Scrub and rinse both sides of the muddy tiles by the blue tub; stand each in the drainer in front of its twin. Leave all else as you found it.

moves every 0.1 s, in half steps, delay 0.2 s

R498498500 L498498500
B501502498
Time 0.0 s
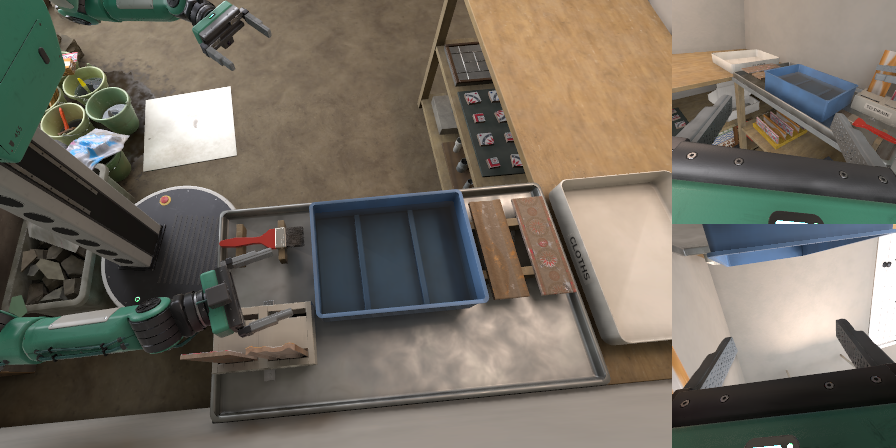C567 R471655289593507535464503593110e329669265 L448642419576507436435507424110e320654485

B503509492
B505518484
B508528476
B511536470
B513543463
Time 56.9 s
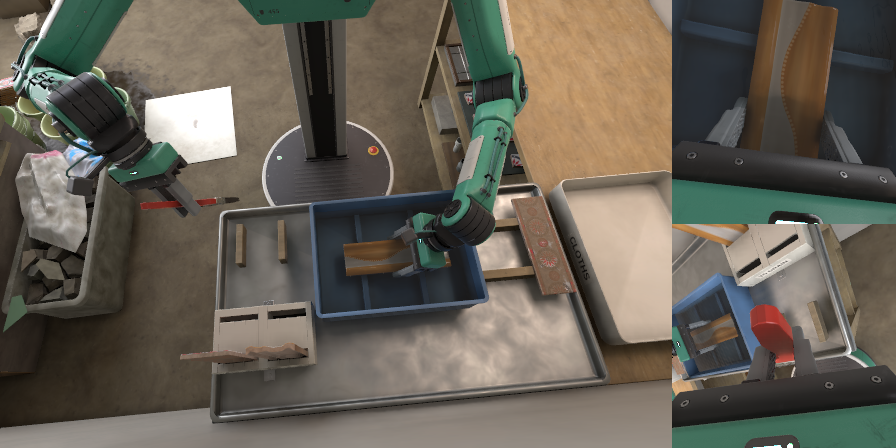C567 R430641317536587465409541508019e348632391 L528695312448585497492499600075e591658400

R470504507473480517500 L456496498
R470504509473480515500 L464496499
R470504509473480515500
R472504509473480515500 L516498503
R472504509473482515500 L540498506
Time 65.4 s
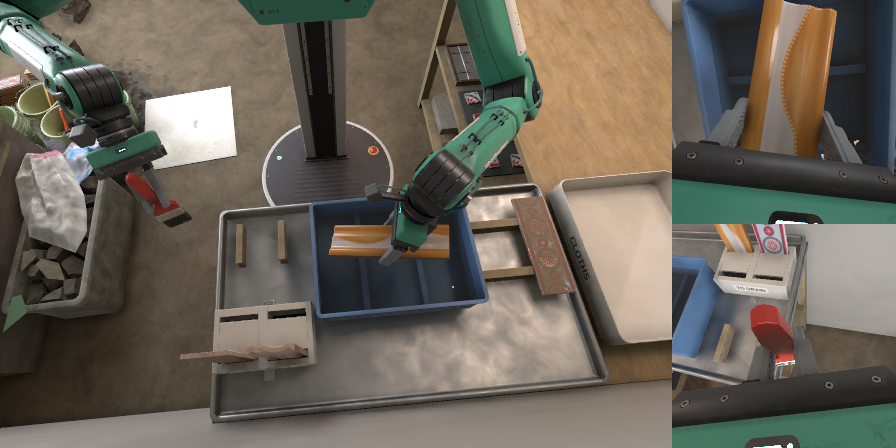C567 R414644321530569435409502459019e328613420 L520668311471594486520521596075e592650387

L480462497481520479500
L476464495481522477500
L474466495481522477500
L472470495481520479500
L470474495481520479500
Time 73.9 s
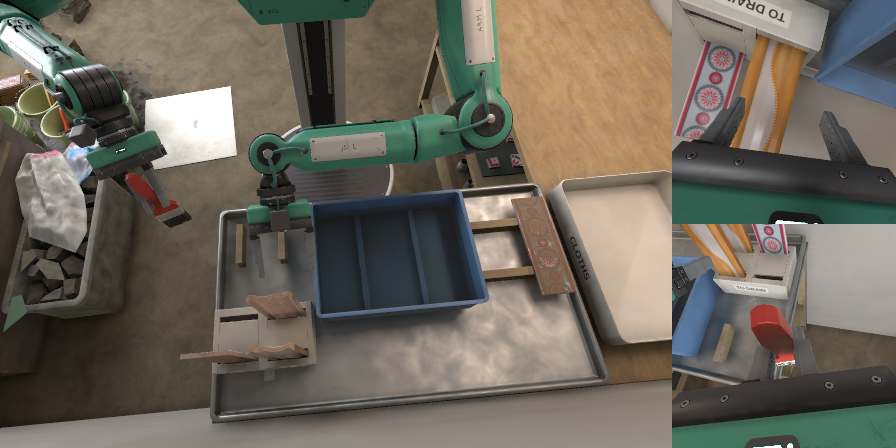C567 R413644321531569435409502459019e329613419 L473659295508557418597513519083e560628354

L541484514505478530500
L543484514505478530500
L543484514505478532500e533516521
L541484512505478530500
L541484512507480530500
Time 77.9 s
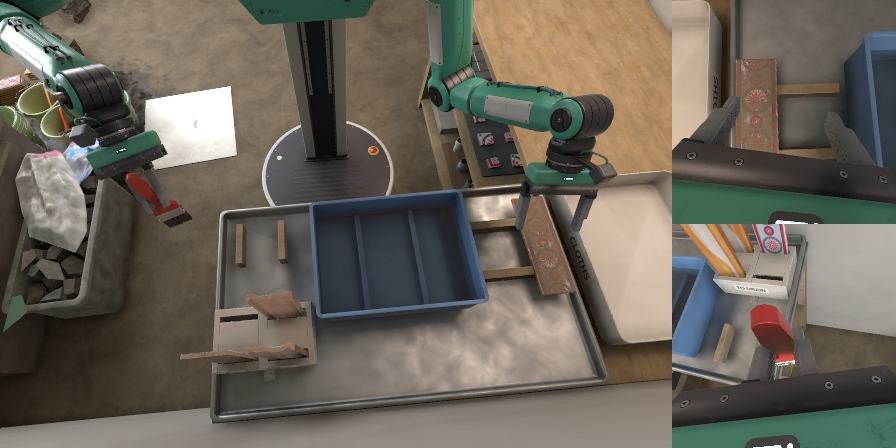C567 R414645321530569435409502459019e329613419 L603666317502581442401508507094e571673420

L532508507502486508500e481498473
L514502503e489498484
hold
hold
hold
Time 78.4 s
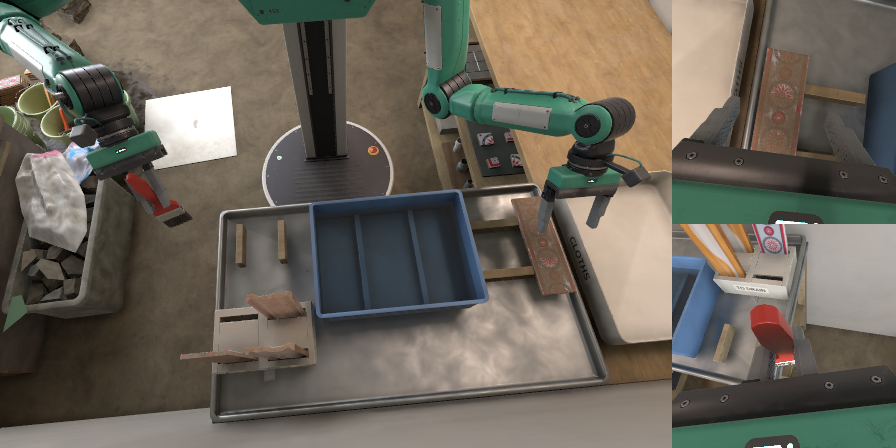C567 R414644321530569435409502459019e329613419 L613669318504583444400499492094e567672414

L502500502
hold
L502502502
hold
hold
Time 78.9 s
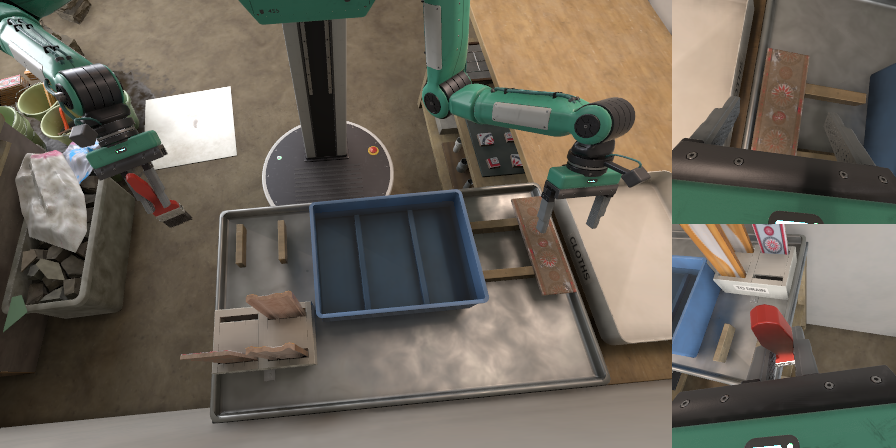C567 R414644321530569435409502459019e329613420 L613669318504583444400500492094e567672414

hold
L500510500
L500526500
L498550502
L498568502
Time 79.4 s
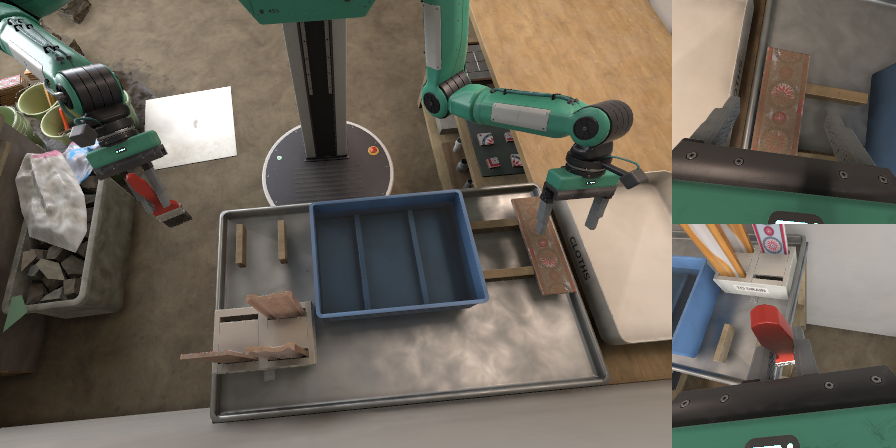C567 R414644321530569435409502459019e329613419 L613671318504583444400500492094e566673414

L500574502e483510527
L500572502e487508525
L500552502e491504516
L500536502
L500520502
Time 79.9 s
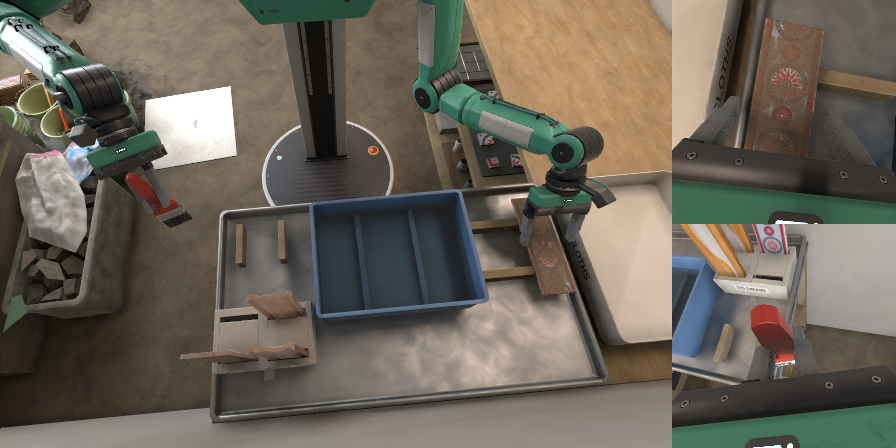C567 R414644321530569435409502459019e329613419 L612690318504583444400500492094e562675420

L500510502
hold
L502500502
L502500502500500500460
L500500502500500500460
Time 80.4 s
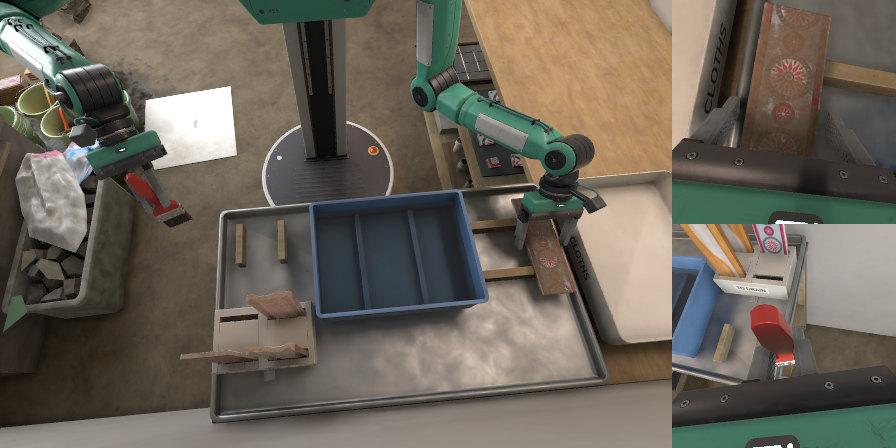C567 R414644321530569435409502459019e329613419 L612694318504583444400500492094e560675422

L500498502500500500460
L500498502500500500490
L500498502500500500490
L500498502500500500490
hold
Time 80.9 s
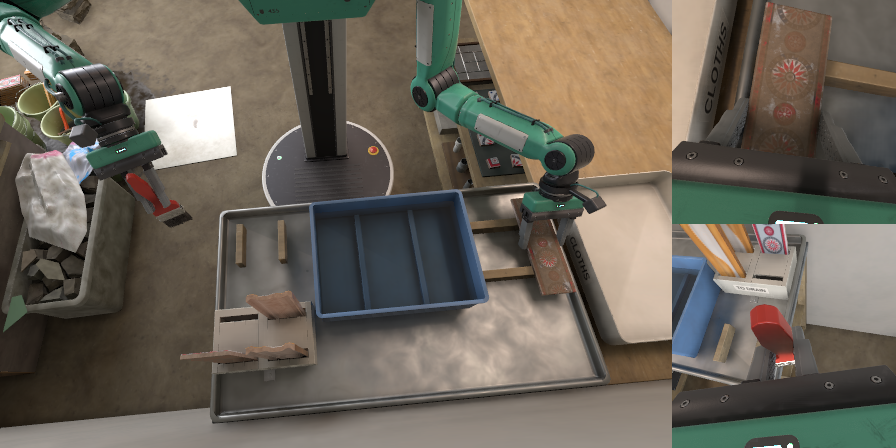C567 R414644321530569435409502459019e329613419 L612694318504583444400500492075e560675422

hold
hold
hold
hold
hold
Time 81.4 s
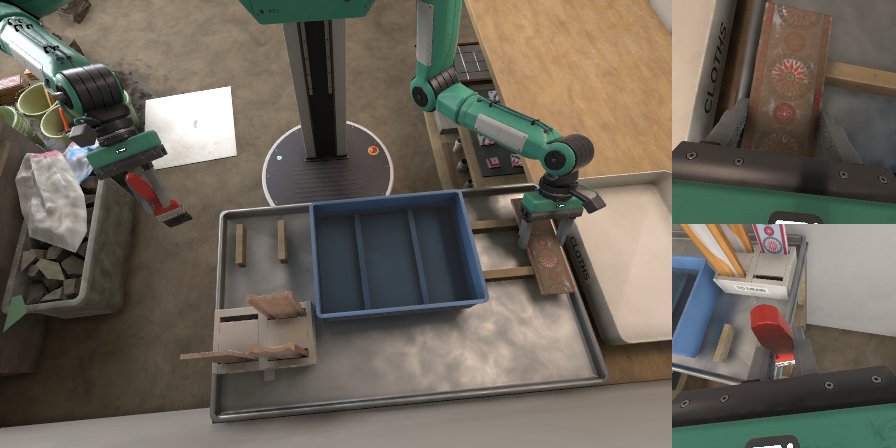C567 R414644321530569435409502459019e329613419 L612694318504583444400500492075e560675422

L500496502
hold
hold
L500484502
L502470502
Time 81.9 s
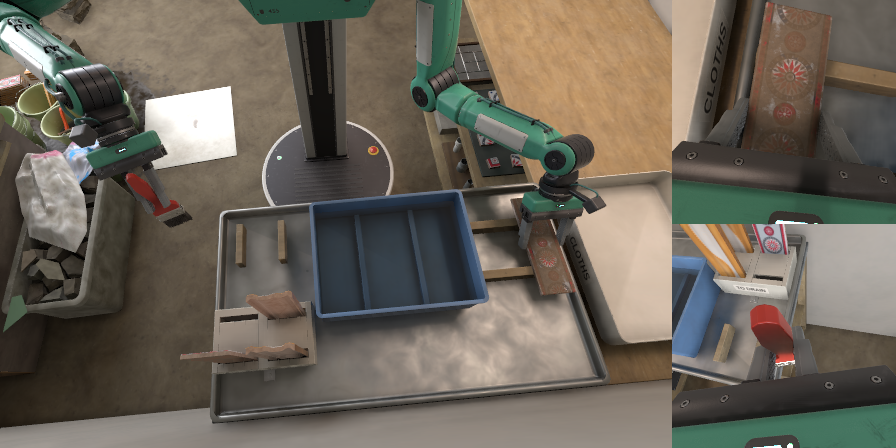C567 R414644321530569435409502459019e329613420 L612694318504583444400500492075e560675422

L502446502
L500424502
L492412500500504500500e523490475
L480416499500512500500e527490477
L460436496500522500500e519492481
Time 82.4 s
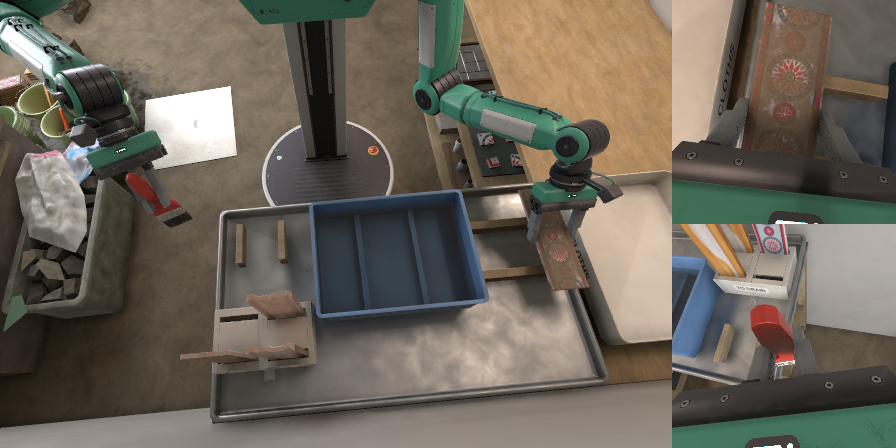C567 R414644321530569435409502459019e329613420 L612681318504583444400500492075e562674419

L440460494500532500500e510496488
L432478493498536500500e504498496
L432490493498536502500
L432498495500538502500
L430500495500538502500
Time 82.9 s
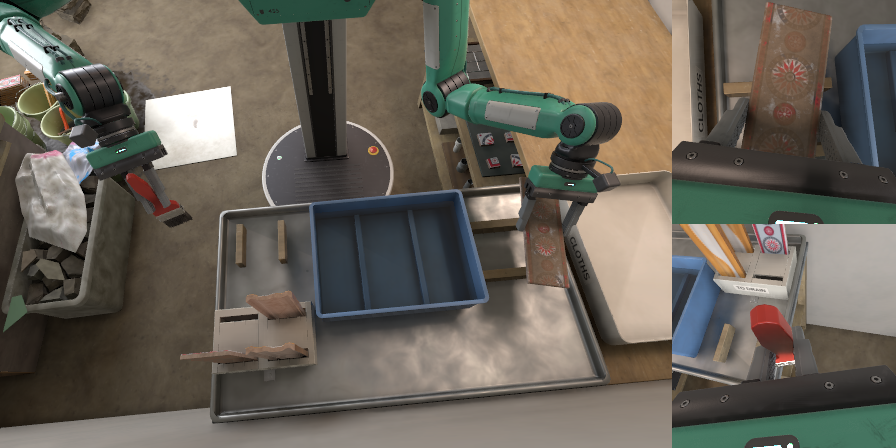C567 R414644321530569435409502459019e329613420 L598668316490583445402500518075e566673415

L430498495500536500500
R502498502 L432498495498536500500
R514496499 L432498495498538502500
R530494497 L434498497500536502500e506496488
R556490492498500500500 L434498497500536500500
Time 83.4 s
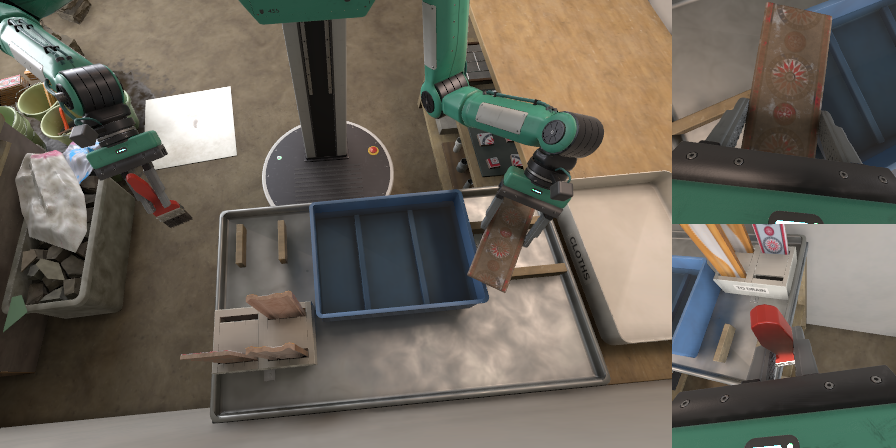C567 R414644321530569435409502459019e329613419 L578669314471582451414500551075e565673414

R580488489 L434496497500536500500
R594486486 L432496497500536502500e526490487
R600486486 L434496495498536502500e554484494
R602486488 L436498497498538500500e562480492
R602486488 L434498499500538500500e555478482
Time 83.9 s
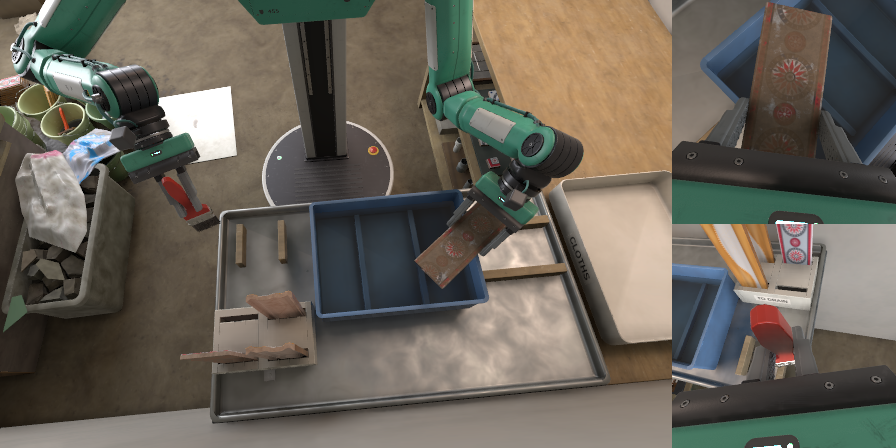C567 R433642317530569434409502459019e342633406 L559669313456583465437499577075e568671411

R600486486 L434496499500536502500e541478472
R600486486 L434496499500536502500e535476469
R596488486 L434496499500538502500e519478463
R586488489 L434496499500536502500e512476457
R562490494 L432502499498534500500e510478460
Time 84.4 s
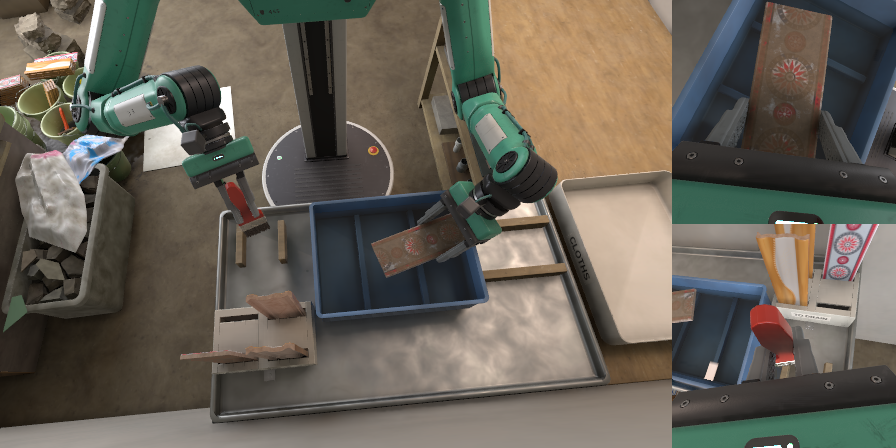C567 R460639312530569435409502459019e368648383 L541669312446582482468499595075e581665405

R540494498 L436512499498530500500e497484464
R518496501 L452518498500518500500
L470518499
L486512501
hold
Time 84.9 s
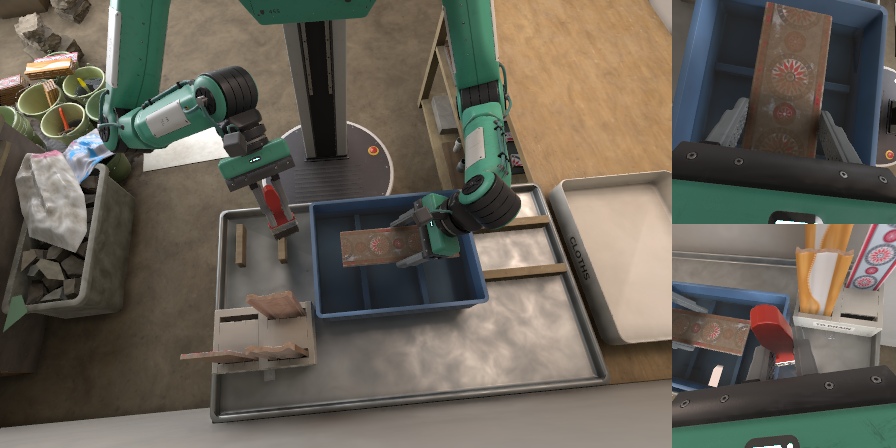C567 R473638310530569435409502459019e383650374 L526672311443582496492499600075e581661397

R500498502
hold
hold
hold
R498498502
